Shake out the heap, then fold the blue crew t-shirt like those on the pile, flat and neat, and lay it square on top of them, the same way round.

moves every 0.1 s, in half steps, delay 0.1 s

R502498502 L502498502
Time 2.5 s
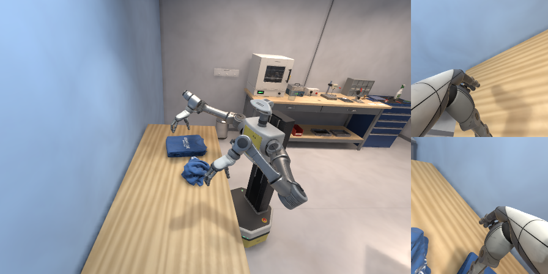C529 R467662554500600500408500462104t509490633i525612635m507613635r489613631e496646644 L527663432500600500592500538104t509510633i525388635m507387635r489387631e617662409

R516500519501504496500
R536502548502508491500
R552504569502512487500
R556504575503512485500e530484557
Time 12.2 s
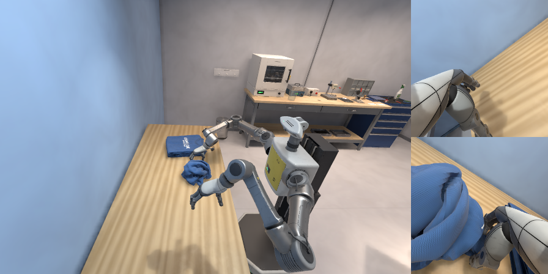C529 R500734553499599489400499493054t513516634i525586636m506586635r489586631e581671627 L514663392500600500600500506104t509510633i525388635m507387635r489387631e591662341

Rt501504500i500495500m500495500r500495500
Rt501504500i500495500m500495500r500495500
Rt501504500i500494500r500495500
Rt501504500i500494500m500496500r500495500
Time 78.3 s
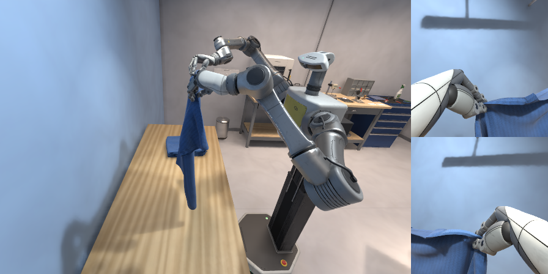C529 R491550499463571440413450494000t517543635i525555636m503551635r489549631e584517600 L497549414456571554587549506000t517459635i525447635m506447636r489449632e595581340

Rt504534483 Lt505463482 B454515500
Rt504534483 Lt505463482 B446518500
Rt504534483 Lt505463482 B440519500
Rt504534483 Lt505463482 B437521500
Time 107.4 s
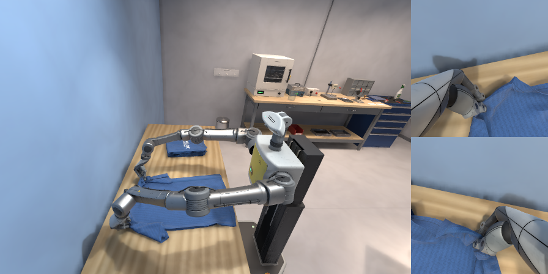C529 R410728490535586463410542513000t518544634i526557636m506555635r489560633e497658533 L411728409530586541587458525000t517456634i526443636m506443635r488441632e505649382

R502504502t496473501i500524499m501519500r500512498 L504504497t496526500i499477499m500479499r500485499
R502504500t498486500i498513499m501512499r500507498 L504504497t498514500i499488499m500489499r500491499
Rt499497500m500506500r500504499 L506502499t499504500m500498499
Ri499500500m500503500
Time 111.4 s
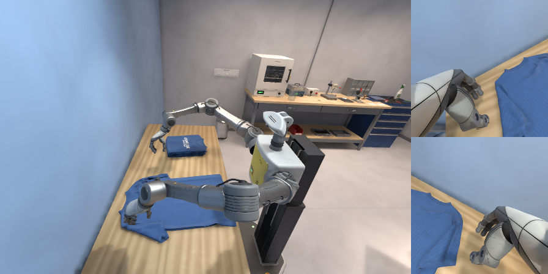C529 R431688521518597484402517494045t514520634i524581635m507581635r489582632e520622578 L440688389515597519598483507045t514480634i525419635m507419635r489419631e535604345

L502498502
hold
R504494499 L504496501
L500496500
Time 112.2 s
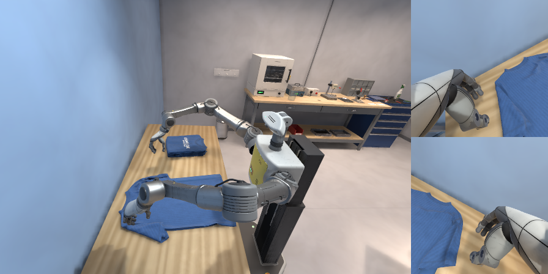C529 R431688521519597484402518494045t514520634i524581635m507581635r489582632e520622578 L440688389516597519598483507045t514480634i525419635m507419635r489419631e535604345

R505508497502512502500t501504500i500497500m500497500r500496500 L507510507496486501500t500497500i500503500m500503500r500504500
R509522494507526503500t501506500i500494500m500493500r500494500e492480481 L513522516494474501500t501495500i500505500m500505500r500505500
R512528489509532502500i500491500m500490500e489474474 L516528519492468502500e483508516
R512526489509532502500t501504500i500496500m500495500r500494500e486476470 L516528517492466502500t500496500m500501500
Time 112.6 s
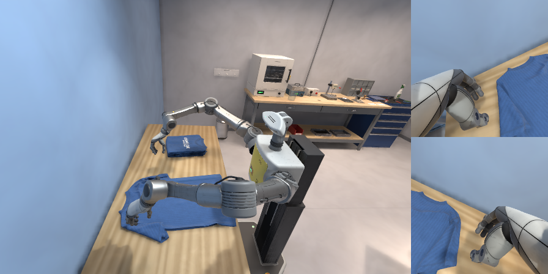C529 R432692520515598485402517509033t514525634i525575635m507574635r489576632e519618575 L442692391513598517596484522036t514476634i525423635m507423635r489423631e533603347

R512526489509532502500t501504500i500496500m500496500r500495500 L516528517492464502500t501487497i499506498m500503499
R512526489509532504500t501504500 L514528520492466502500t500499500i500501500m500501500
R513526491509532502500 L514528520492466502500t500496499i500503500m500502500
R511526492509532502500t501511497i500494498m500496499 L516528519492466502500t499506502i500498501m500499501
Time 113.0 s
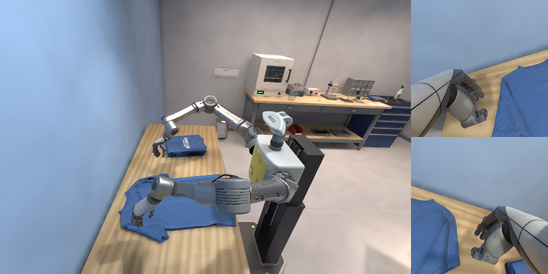C529 R434698518510599487406514532025t515530634i525571635m507571635r489571632e517614570 L444698395508599514588487546028t515470633i525426635m507425635r489423631e529604352

R511528492509532502500t500501500i500499500m500499500 L516528517492466502500
R510526490509532502500m500501501 L516528517492466500500t499504501
R510526490509534502500m500502500 L514528520492466500500
R512526489509532502500m500501500 L514526520492468502500e466510554
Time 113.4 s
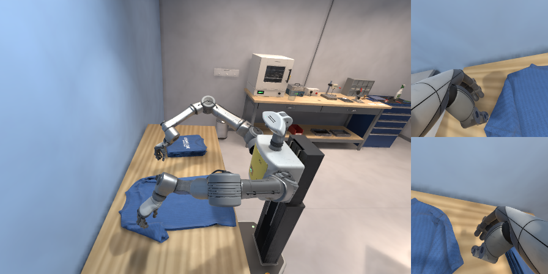C529 R436704517505599491416510554022t515531634i525570635m507570635r489571632e513613562 L447704399504599510573490567033t515474634i524425635m507424635r489423631e523606359

R512528489509532502500 L514528520492468502500
R512526489509532502500 L514526520492466502500
R510526490509532502500 L514528520492466500500
R510528490509532502500e473514446 L514528520490466500500
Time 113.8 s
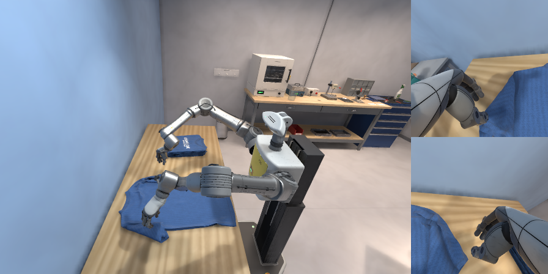C529 R437710515502600495431505572023t515531634i525570635m507571635r489571632e508615553 L449710403501600506555495583033t514474634i524425635m507424635r489424631e517608369

R512528489509532502500 L514528520490466500500
R512526489509530502500 L514528520492468502500
R509530492504520501500 L511528514496480501500
R504530491 L504528509
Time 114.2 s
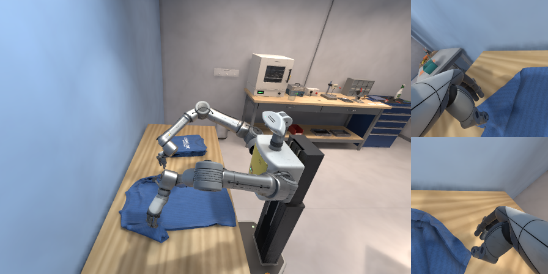C529 R439717513500600500447500585023t515531634i525570635m507571635r489571632e503618544 L451717406500600500536500593033t514474634i524425635m507424635r489424631e512612379

R502530491 L502530508
R502528491 L502530508e487526517
R502530491 L502530508e487524519
R502526491 L502528508
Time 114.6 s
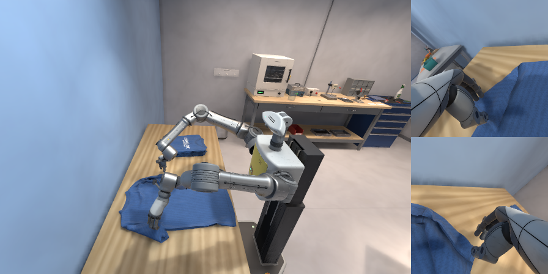C529 R439723512500600500447500585023t515531634i525570635m507571635r489571632e502622542 L451723408500600500536500593033t514474634i524425635m507424635r489424631e510617381

R503516495 L503518504
hold
hold
hold
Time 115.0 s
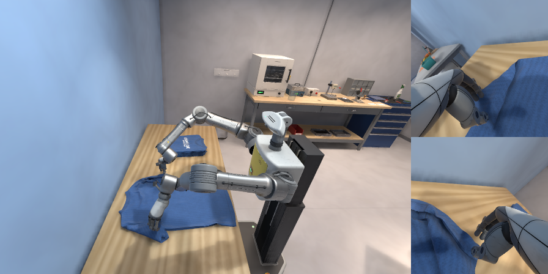C529 R439726511500600500447500585023t515531634i525570635m507571635r489571632e501624541 L451726408500600500536500593033t514474634i524425635m507424635r489424631e509618382

R502498500
hold
R500500500 L500498498
R498502498 L498500498
hold
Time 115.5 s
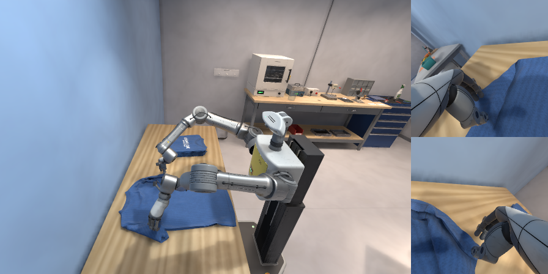C529 R439726511500600500447500585023t515531634i525570635m507571635r489571632e501624541 L451726408500600500536500593033t514474634i524425635m507424635r489424631e509619382

hold
hold
R504508499 L502510500
R504518499 L502520500
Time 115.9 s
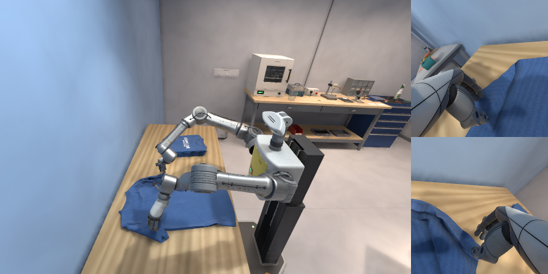C529 R439727511500600500447500585023t515531634i525570635m507571635r489571632e501625541 L450727408500600500536500593033t514474634i524425635m507424635r489424631e509619382

R502526500 L502528500
R502524500 L502526500e491536498
R504524499 L502526500e493538493
R504522499 L504524499e492542491
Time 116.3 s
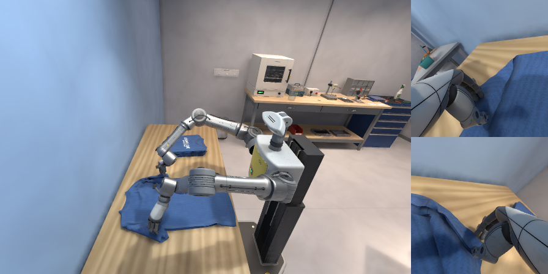C529 R439732511500600499447501585023t515531634i525570635m507571635r489571632e500628540 L450732408500600500536500593033t514474634i524425635m507424635r489424631e508623382

R504514499 L502514502
hold
hold
hold
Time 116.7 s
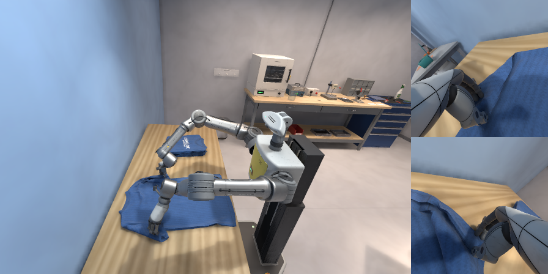C529 R439734511500600500447500585023t515531634i525570635m507570635r489571632e499630539 L450734408500600500536500593033t515474634i524425635m507424635r489424631e507628381

Rm500499500r500499500 Lt500499500m500501500r500501500
Rt501504500i500497500m500496500r500495500 Lt501495500i500503500m500504500r500504500
Ri500496500m500495500r500494500 Lt501494500i500504500m500505500r500505500
Rt501504500i500496500m500495500r500494500 Lm500505500r500505500
Rt501504500i500496500m500495500r500494500 Lt501495500i500504500m500505500r500505500
Rt501504500i500495500m500495500r500494500 Lt501496500i500504500m500505500r500505500
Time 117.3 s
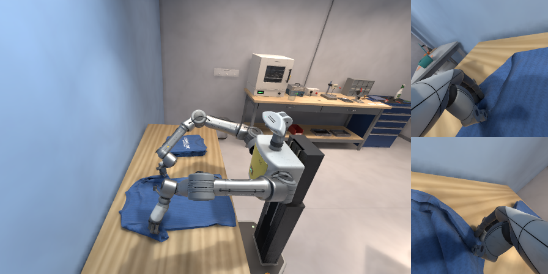C529 R439734511500600500447500585014t516535634i525566635m507565635r489564632e499630539 L450734408500600500536500593024t515469634i524428635m507429635r489429631e507628381

Rt501504500i500495500m500495500r500494500 Lt501495500i500504500m500505500r500505500
Rt501505500i500495500m500494500r500494500 Lt501495500i500504500m500505500r500505500
Rt501505500i500495500m500494500r500494500 Lt501495500i500504500m500506500r500505500
Rt501505500i500494500m500494500r500494499 Lt501494500i500504500m500506500r500505500
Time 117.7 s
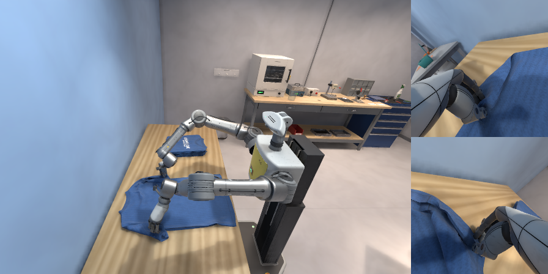C529 R439734511500600500447500585004t517539635i525560636m507559636r489557632e499630539 L450734408500600500536500593014t516464635i524433635m507435636r489436631e507628381

Rt501506500i500494500m500493499 Lt501494499i500504500m500506499r500505500
Rt501507500i500493499 Lt501493499i500505500m500506499r500505500
Rt501505498i500496498m500496498r500499500 Lt501493500i500505500m500506500r500505500
Rt502519493i497489496m499491496 Lt501494500i500505500m500506500r500506500
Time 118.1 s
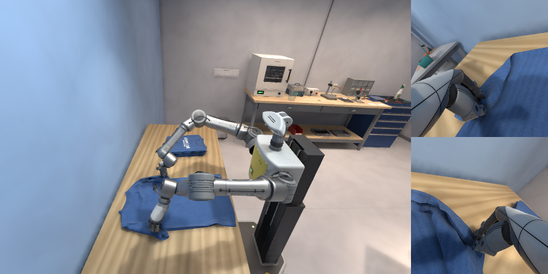C529 R439734511500600500447500585000t517540636i526555636m507556637r489552631e499630539 L450734408500600500536500593004t517460635i525438636m507441636r489442632e507628381

Rt504532487i495484493m498488494 L504502499t500498499i500506500m500507499r500506500
Rt505539482i495481491m498487493 Li500507499m499502498
Rt505539482 Li500508498
Rt505537482 Lt502487497i499506498m499505498
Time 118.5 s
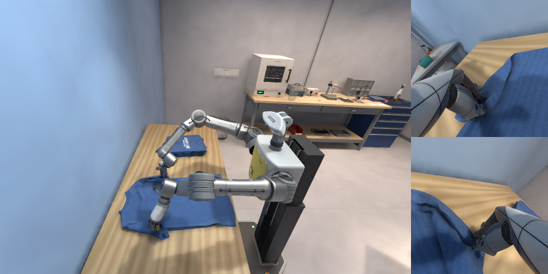C529 R439734511500600500447500585000t517541635i525554636m503550635r489550631e499630539 L450734408500600500536500593002t516461635i525443636m507443636r489448632e507628380

Rt505537483 Lt503475491i497511495m500509497
Rt505537483 Lt505464484i496517492m499512495
Rt505537483 L502502500t505464483i496518491m499512494
Rt505536482 Lt504465484
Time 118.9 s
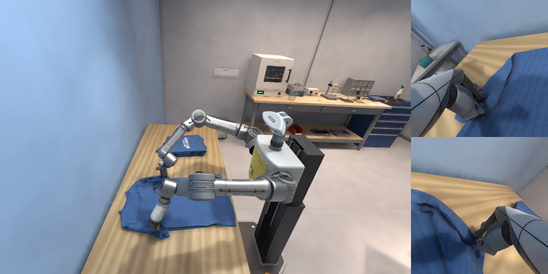C529 R439734511500600499447500585000t517542635i525555636m503550634r489549630e499630539 L450734408500600500536500593000t517458635i525443636m506444636r489449632e507628380

Rt505536482 Lt504466484
Rt505536482 Lt504466484i499521491
Rt505536483 Lt504467484
Rt505536483 Lt504467484
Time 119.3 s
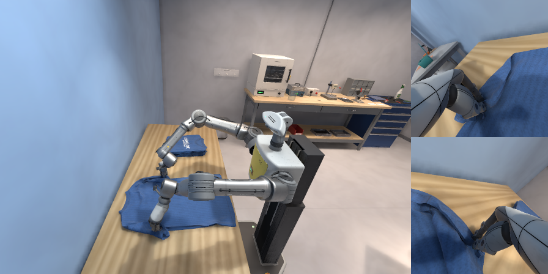C529 R439734511500600499447500585000t517542635i525555636m503550634r489549630e499630539 L450734408500600500536500593000t517456635i525443636m506444636r489449632e507628380

R498494500502498500500t505536483 L502496498500502500500t504467484i494518492
R493480504502494500500t505536483 L498480492500508500500t504467484i494516492
R489466506500490500500t505536483 L494464489500512500500t504467484m499512494
R489458508500488502500t505535483 L493454487500514500500t504467484
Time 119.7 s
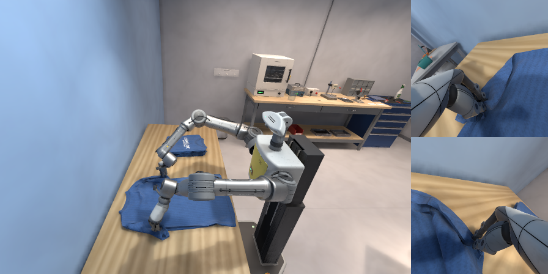C529 R438732511501600500445500583000t517543635i526556636m503549634r489549630e500628540 L450732407500600500539500592000t517456634i527445636m506444636r489449632e508625378

R489456508500486502500t504535483 L493452487500514500500t504467484i495518491
R489458508500486500500t504535483 L493452485500514500500t504468484
R489464506500490500500t504535483 L493462487500512500500t504468484
R495480503500494500500t504535483 L496478493t504468484
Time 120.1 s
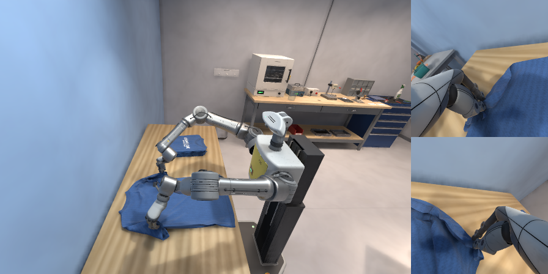C529 R435724513500600500437500578000t517544635i526556636m503549634r489549630e502623544 L448722405500600500548500588000t518455634i525443636m505445636r489449632e511619374

Rt504534483 Lt504468484
Rt504534483 Lt504468484
Rt504534483 Lt504468484
Rt504534483 Lt504468484
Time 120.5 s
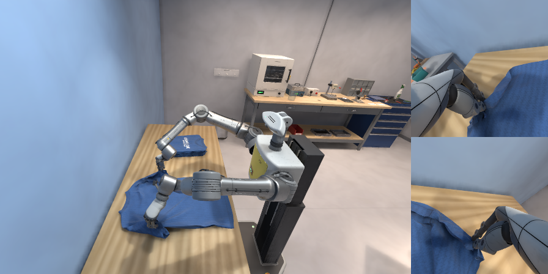C529 R434722513500600500436500577000t517544635i526556636m503549634r489549630e502622544 L447721404500600500550500587000t518455634i525443636m505445636r489449632e511619373

Rt504534483 Lt504468484
R502496500t504534483 Lt504468484
Rt504534483 Lt504468484
Rt504534483 Lt504468484
Rt504533483 Lt504468484
Rt504533483 Lt504468484
Rt504533483 Lt504468484
R497494507500494500500t504533483 L504504501t504468484
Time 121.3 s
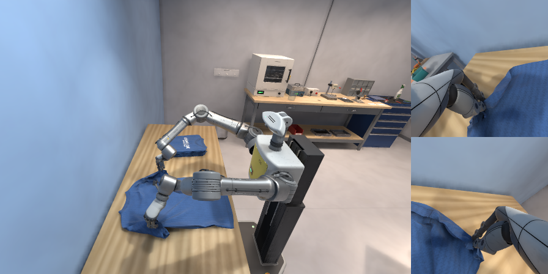C529 R434722513500600500436500577000t518545634i526557637m503549634r489549630e502622544 L447721404500600500550500587000t518455634i525443636m505445636r489449632e511619373

R489486514500486500500t504532484 L507512503500496500500t504468484e493510514
R484482522500482500500t504532484 L507518505500494500500t504468484
R484482522498480500500t504532484 L507516505500494500500t504468484
R484482522498480502500t504532484 L507518503500494500500t504468484
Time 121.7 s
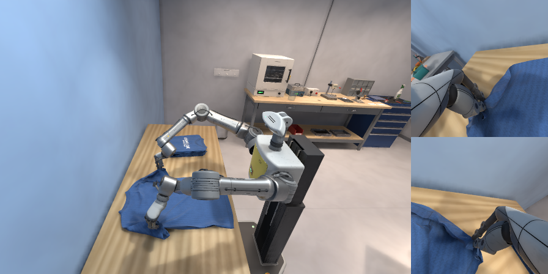C529 R432720516501600500429500570000t518546634i526557637m503549634r489549630e503621547 L448724405500600500547500588000t518455634i525443636m505445636r489449632e511619375

R483482520500482502500t504532484 L507518503498494500500t504468484
R480486522498478502500t504532484 L507516503498494500500t504468484
R476492525496474503500t504532484 L506512501500494502500t504468484
R475498527495472503500t504532484 L506508501500494502500t504468484
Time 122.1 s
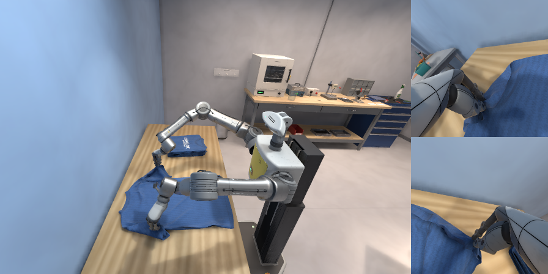C529 R426717522499600499417500556000t518546634i526558637m503549634r489549630e507621555 L449728406500600500543500590000t518455634i525443636m505445636r489449632e509623377

R474500525495472503500t504532484 L507508503500494500500t504468484
R475498527493470504500t504532484 L505508503500494500500t504468484
R475498527493470504500t504531484 L504508501500494500500t504468484
R475498527493472504500t504531484 L506508501500494500500t504468484
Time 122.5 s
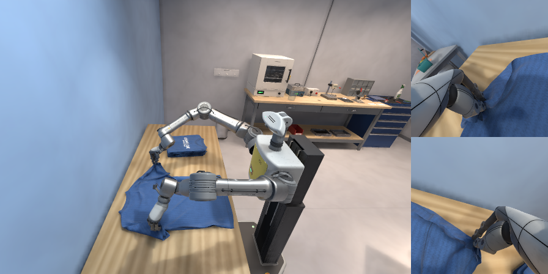C529 R420717527499600495407501537000t518547634i526558637m503549634r489549630e509624563 L450730406500600500539500592000t518455634i524443636m505445636r489449632e508625378

R474498525495472503500t504531484 L507508503500494500500t504468484
R478510523494474501500t504531484 L504506501t504468484
R484524522493478497500t504531484 Lt504468484
R489534518493480495500t504531484 Lt504468484
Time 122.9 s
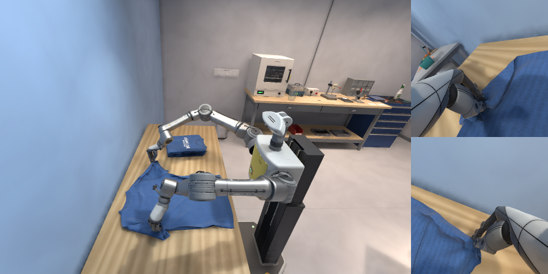C529 R416720532501600491402503520000t518547634i526558637m503549634r489549630e511632569 L450731407500600500536500593000t518455634i524443636m505445636r489449632e508626378

R489534516493478493500t504531484 Lt504468484
R489534516493478493500t504531484 Lt504468484
R491534516493480495500t504531484 Lt504468484
R496524511493488497500t504531484 Lt504468484
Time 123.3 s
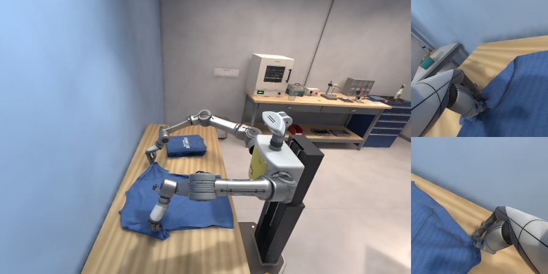C529 R413726535507599488400508506000t518547634i526558637m503549634r489549630e511642571 L450731407500600500536500593000t518455634i524443636m505445636r489449632e508626378

Rt504531484 Lt504468484
Rt504531484 Lt504468484
Rt504531484 L504498497t504468484
Rt504531484 Lt504468484
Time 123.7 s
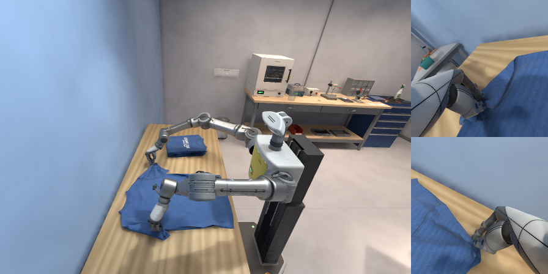C529 R413729536508599486400509502000t518547634i526558637m503549634r489549630e511648572 L450731407500600500536500593000t518455634i524443636m505445636r489449632e508626378

Rt504531484 Lt504468484
Rt504531484 Lt504468484
R504496497t504531484 Lt504468484
Rt504531484 Lt504468484
Rt504531484 Lt504468484
Rt504531484 Lt504468484
R504498497500498500500t504531484 Lt504468484
Rt504531484 Lt503470486i497518492m501511494r500499500
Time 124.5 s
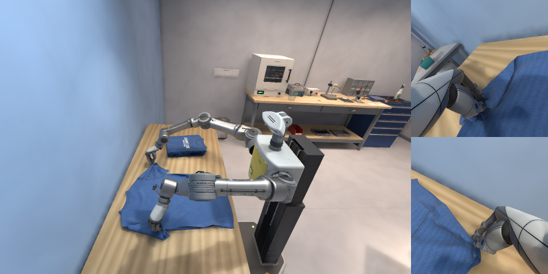C529 R413729536508599486400509502000t518547634i526558637m503549634r489549630e511648572 L450731407500600500536500593000t518455634i524443636m505445636r489449632e508626378

Rt504531484 Lt501485493i499507496m501501497r500492500
Rt504531484 Lt498507499i500488501m501490499r500484501
Rt504531484 Lt497517500i498484500m501484499r500481501
Rt504531484 Lt497520501i499484500m501486500r500489499
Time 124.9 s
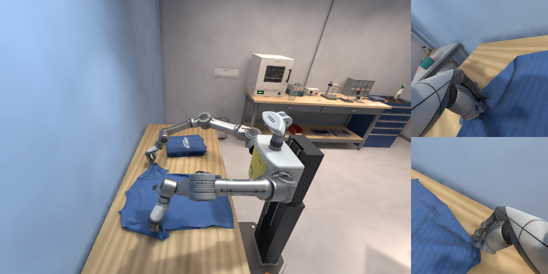C529 R413729536508599486400509502000t518547634i526558637m503549634r489549630e511648572 L450731407500600500536500593011t517461633i526434636m506435635r489434632e508626378

Rt504531484 Lt498513501i499492499m501491500r500492499
Rt504531484 Lt499504500m500497500
Rt504531484 Li500501500
Rt504531484
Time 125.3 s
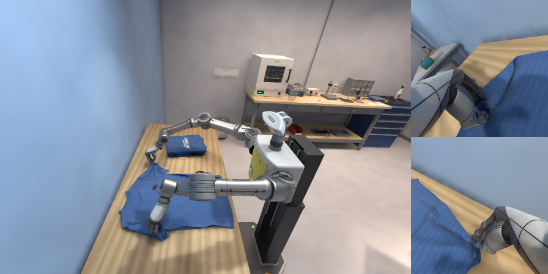C529 R413729536508599486400509502000t518547634i526558637m503549634r489549630e511648572 L450731407500600500536500593030t515473634i525427635m506426635r489426631e508626378

Rt504531484
Rt504531484
Rt504531484
Rt504531484
Rt504531484 L502496498
Rt504531484 L503482495
Rt504531484 L503468493
Rt504531484 L503462493e506476499
Rt504531484 L504462491
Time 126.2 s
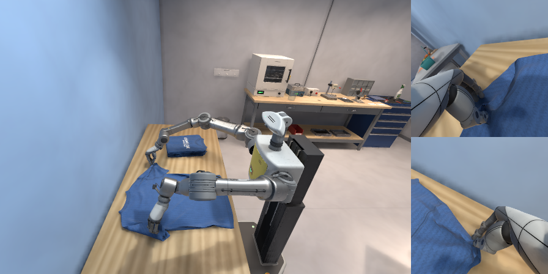C529 R413729536508599486400509502000t518547634i526558637m503549634r489549630e511648572 L450728406500600500536500593030t515473634i525427635m506426635r489426631e509624377

R502496500t504531484 L509464482500506500500
Rt504531484 L515470473500512500500
Rt504531484 L518474466502516500500
Rt504531484 L519476464502516500500
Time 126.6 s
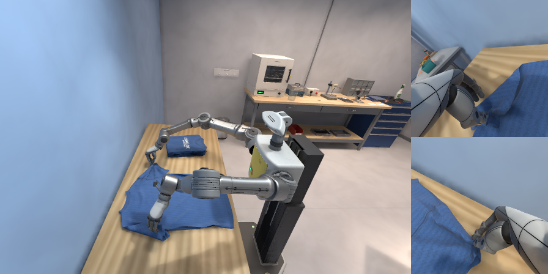C529 R413729536509599485400509502000t518547634i526558637m503549634r489549630e511648572 L452721402500600500542500591030t515473634i525427635m506426635r489426631e513616371

Rt504531484 L519476464500516500500
Rt504531484 L516478468500514500500
Rt504531484 L510484480500508500500e513500473
Rt504531484 Le504508487
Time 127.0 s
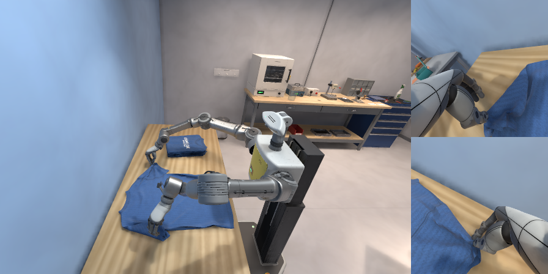C529 R413728536508599486400509502000t518547634i526558637m503549634r489549630e511648572 L455717396500600500550500586030t515473634i525427635m506426635r489426631e517613364

Rt504531484 L504500497
Rt504531484
Rt504531484
Rt504531484
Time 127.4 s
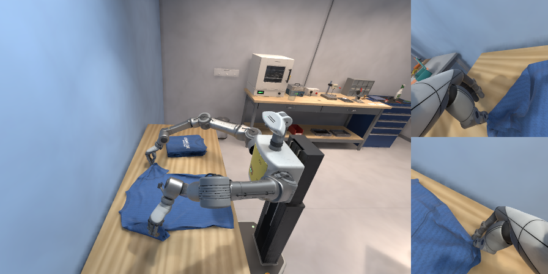C529 R413729536509599486400509502000t518547634i526558637m503549634r489549630e511648572 L456716395500600500551500586030t515473634i525427635m506426635r489426631e518614362

Rt504531484 L505500503496506503500t500498500i500501500r500501500
Rt504531484 L509504513492518510500t500494499i500504499m500502499e495524493
Rt504531484 L514506520487524515500t500499500i500501500m500501500e495538483
Rt504531484 L516508519487526519500i500499500e494548481
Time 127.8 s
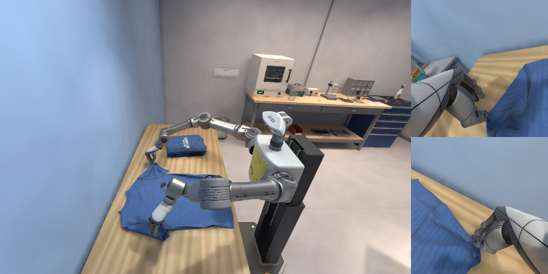C529 R413729536508599486400509502000t518547634i526558637m503549634r489549630e511648572 L456717397495600496558506581025t515470634i525429635m506427635r489426631e518615361

Rt504531484 L516510519487526519500e493542487
Rt504531484 L516510521487528519500e494540489
Rt504531484 L516510521485528517500e492546491
Rt504531484 L514510520485528517500e495550485
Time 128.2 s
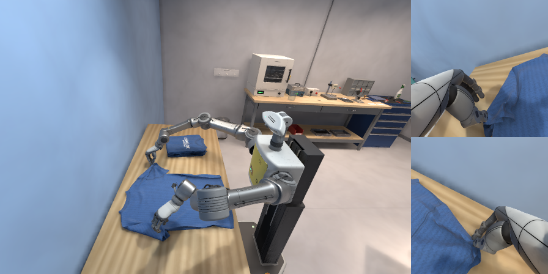C529 R413729536508599486400509502000t518547634i526558637m503549634r489549630e511648572 L459719401479597487572524565028t515471634i525427635m506427635r489427631e517625357

Rt504531484 L514510520487526519500e497556482
Rt504531484 L516510519487526519500e498560482
Rt504531484 L516512519487528519500e499560486
Rt504531484 L516512519487528519500e498550492
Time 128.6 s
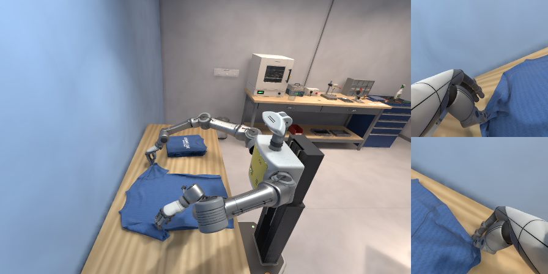C529 R413729536508599486400509502000t518547634i526558637m503549634r489549630e511648572 L461720405465592483579539547028t515471634i525427635m506427635r489427631e516636354

Rt504531484 L516510519487528519500e499546496
Rt504531484 L516512517487526519500e500546492
Rt504531484 L509518516489526518500e504554489
Rt504531484 L498530513491526518500e509566484
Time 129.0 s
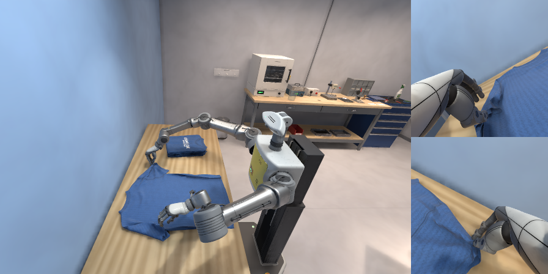C529 R413728536508599486400509502000t518547634i526558637m503549634r489549630e511648572 L463723410450585483580553528028t515471634i525427635m506427635r489427631e517645353

Rt504531484 L491540508494526520500e514572479
Rt504531484 L489542506496524519500e517570480
Rt504531484 L487534505497520515500e514554487
Rt504531484 L482518500500510508500e505526497
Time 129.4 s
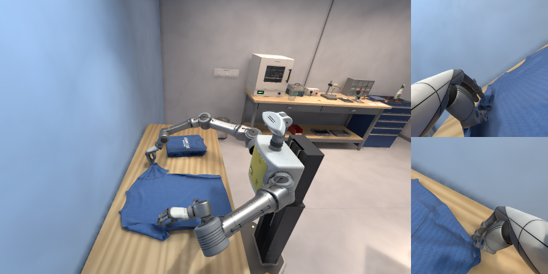C529 R413728536508599486400509502000t518547634i526558637m503549634r489549630e511648572 L460730412438578489576563513028t515471634i525427635m506427635r489427631e519658349

Rt504531484 L477506498e498504502
Rt504531484 L475500497
Rt504531484 L481498498
Rt504531484 L491498498
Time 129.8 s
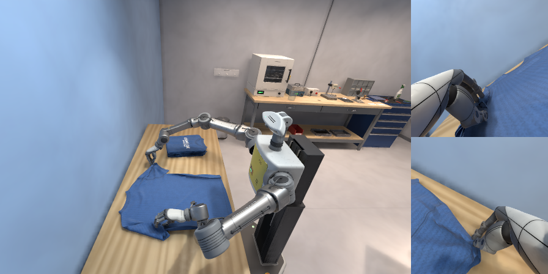C529 R413729536508599486400509502000t518547634i526558637m503549634r489549630e511648572 L455731411437577489576564512028t515471634i525427635m506427635r489427631e519658349

Rt504531484 L500498498
Rt504531484
Rt504531484
Rt504531484 Lt500499500i500502500m500502500r500502500
Rt504531484 L498498498t501496500i500504500m500505500r500505500
Rt504531484 L494498499i500504500r500505500
